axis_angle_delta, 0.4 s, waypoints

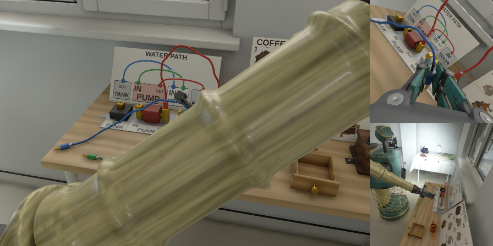R 689 -423 110, 85 19 -49, 39 -87 32, 15. Camera -114 -459 619, 83 6 -55, 8 -100 1

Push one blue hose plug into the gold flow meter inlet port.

position: 3.6 3.7 1.7; rotation: 0.50 -0.64 -0.58 28.6; gripper: 0.0
